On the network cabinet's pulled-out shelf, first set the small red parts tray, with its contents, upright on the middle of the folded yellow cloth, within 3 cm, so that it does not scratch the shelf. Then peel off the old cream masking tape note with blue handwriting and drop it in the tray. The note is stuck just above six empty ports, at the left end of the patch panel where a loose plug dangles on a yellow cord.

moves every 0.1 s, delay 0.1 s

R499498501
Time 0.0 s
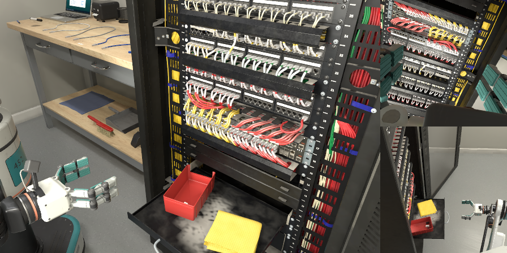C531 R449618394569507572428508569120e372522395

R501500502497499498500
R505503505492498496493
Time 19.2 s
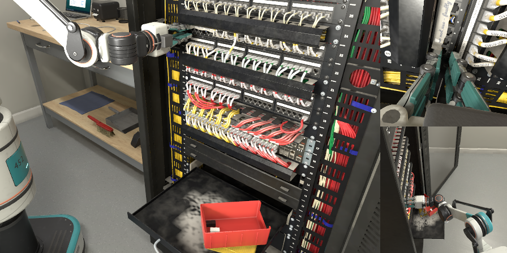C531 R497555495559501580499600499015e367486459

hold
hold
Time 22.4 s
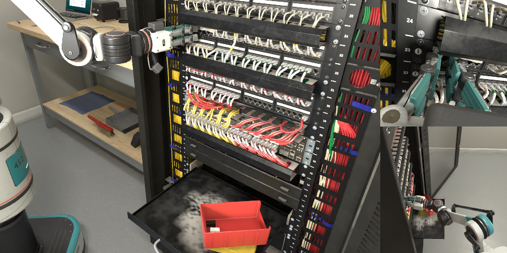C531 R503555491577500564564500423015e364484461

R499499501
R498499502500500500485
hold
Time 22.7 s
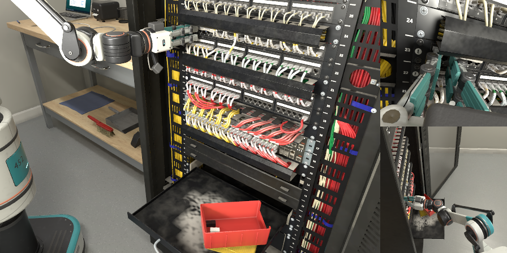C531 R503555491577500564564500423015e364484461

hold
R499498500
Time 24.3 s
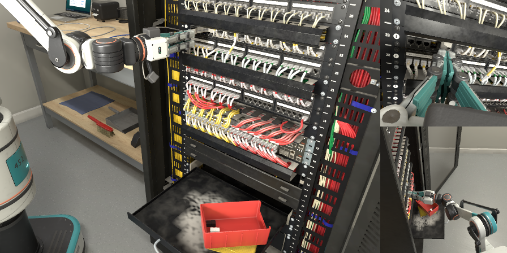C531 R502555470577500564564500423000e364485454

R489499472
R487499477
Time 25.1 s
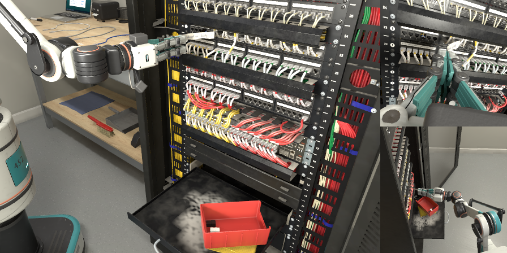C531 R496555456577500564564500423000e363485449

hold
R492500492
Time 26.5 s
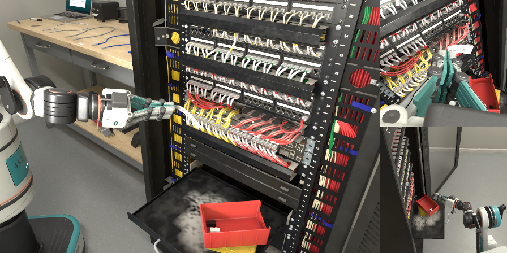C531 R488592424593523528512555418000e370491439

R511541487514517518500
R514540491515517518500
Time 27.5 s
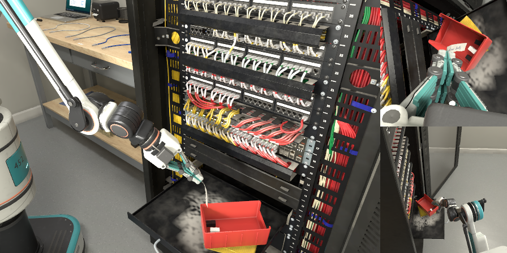C531 R508639418567574503428566477000e395509440

R509516502507508508500
R503506501
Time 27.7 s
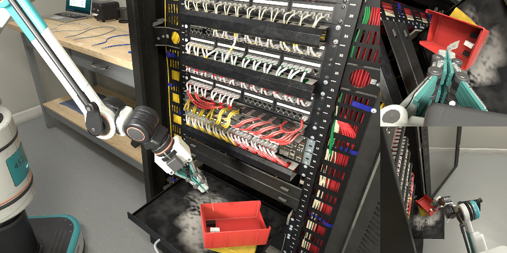C531 R512646418560580504421560489000e399514440

R500501501
hold
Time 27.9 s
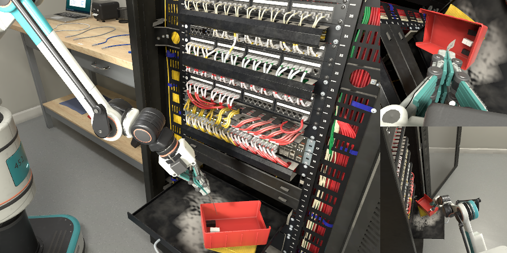C531 R513648418557582504418557494000e401516440

R500498500500500500500
hold
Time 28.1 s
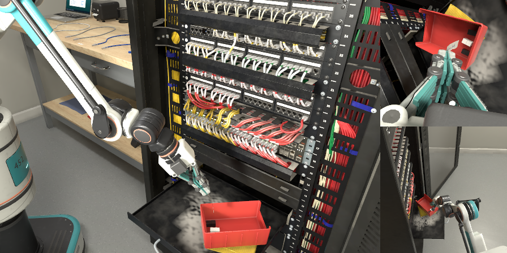C531 R513648418557582504418558494000e401516440

R500500501
R502507501500500501500
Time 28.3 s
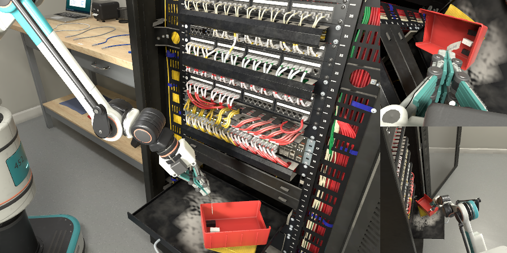C531 R513648418557582504418557494000e401516440

R506515500
R510523500500499502500
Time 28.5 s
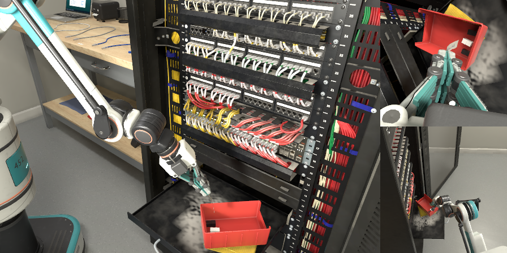C531 R513649418557582504418557494000e402518440

R512529501500499503514
R514531501500500503500
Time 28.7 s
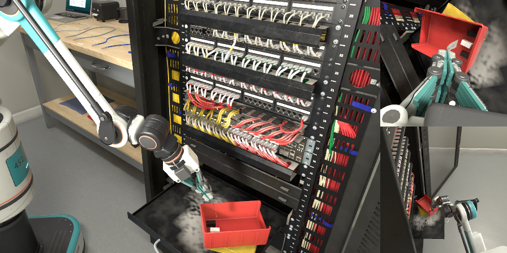C531 R516655418556583504417556494000e405522439

R515530501499500503500
R517526501499499503500
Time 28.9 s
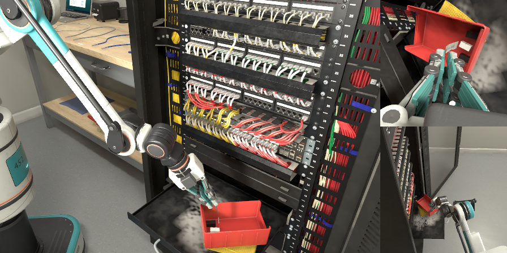C531 R519662418554584504416554494017e409529439

R519522501500499502500
R521519501500500502500
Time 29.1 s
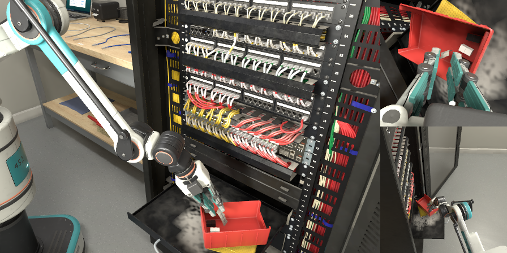C531 R523669419551586504415552493020e412536439

R522517502
R521517503500500501500
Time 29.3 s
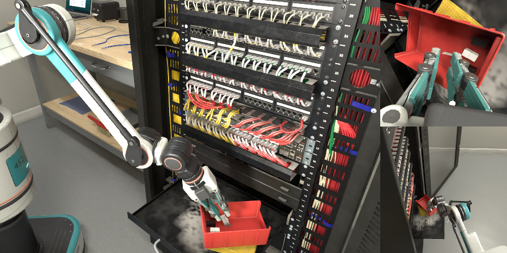C531 R528674419550586504414550493020e415542439

R520516502500500501500
R516514502
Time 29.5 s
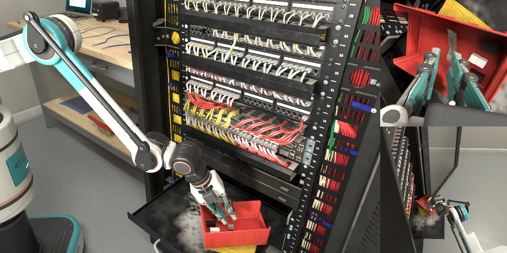C531 R533678419549587504413549493020e418548440

R512513501
R510512501
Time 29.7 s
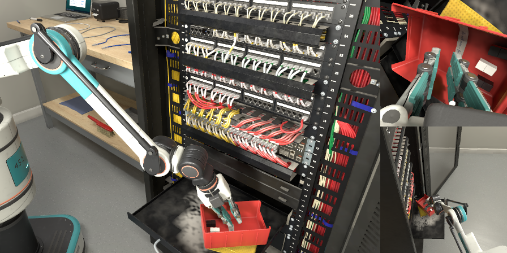C531 R537681420548587504413549493020e419554440

R509512501
R508512501
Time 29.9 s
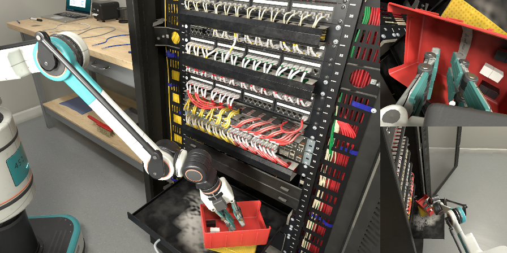C531 R539685420549587504413549493020e420558440

R507509501500500500513
R505503501
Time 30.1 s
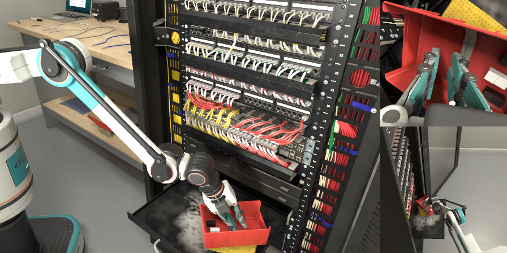C531 R541688420549587504413549493020e421562440

R502497501500500500527
R501497501
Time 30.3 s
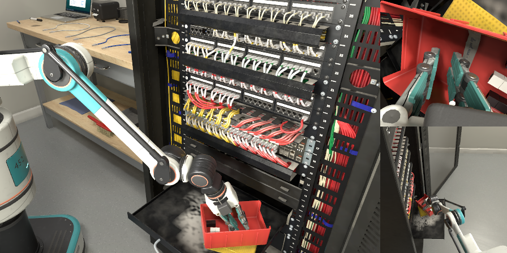C531 R543689420548587505413549493027e422564440

R501498500500500500513
R502498500
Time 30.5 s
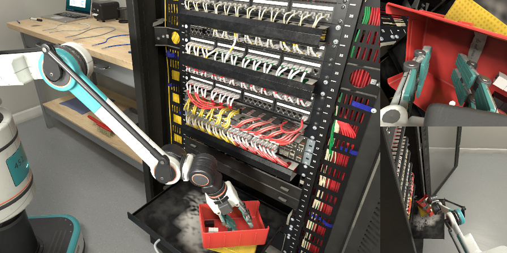C531 R543688420548587505413548493046e422564440

R501498500
hold
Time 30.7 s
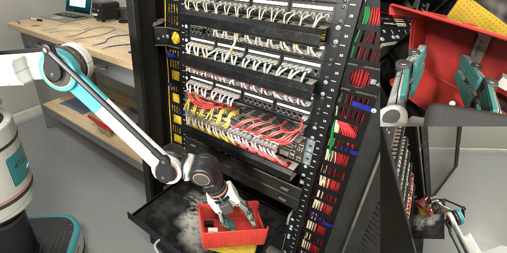C531 R544688420548588505413548493060e422565440

hold
hold
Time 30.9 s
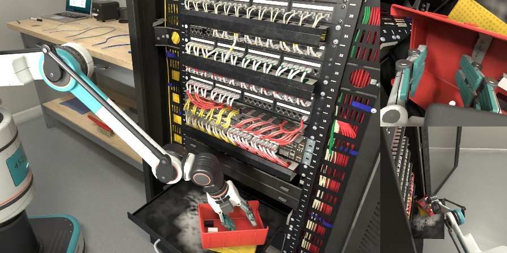C531 R544688420548588505413548493060e422565441

R497491500
R494483500
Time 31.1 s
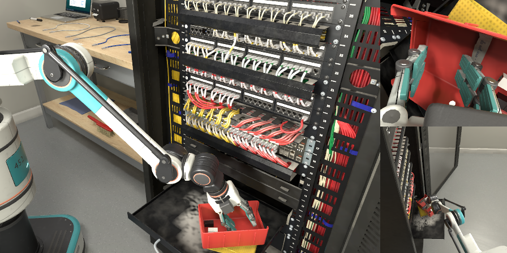C531 R544688420548588505413548493060e422565441

R492478500
R492476500
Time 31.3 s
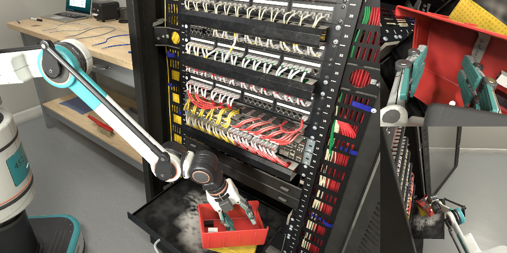C531 R543684420548587505413548493061e421561440

R491475500500500499500
R490473500500500498500
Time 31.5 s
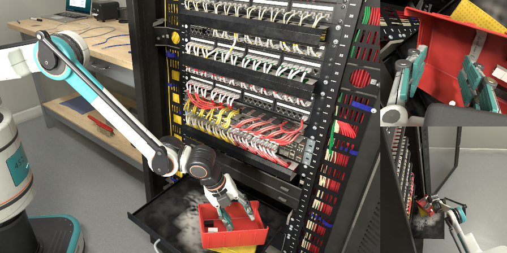C531 R541680420548587505413549493061e420555440

R489466499500500497500
R487459499500500496503
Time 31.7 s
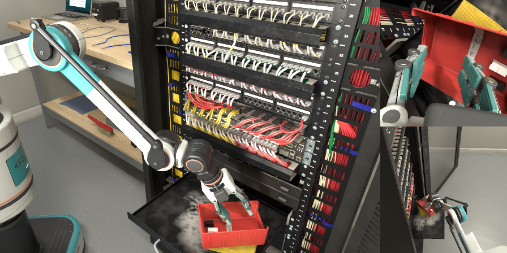C531 R539674420550587505414550493061e418549440

R485456499500500495500
R484455500500500495504
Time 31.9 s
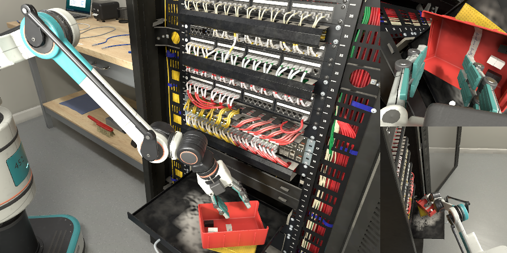C531 R536665420552585505415552493061e415541440

R485457500500500495500
R487462500500500495500
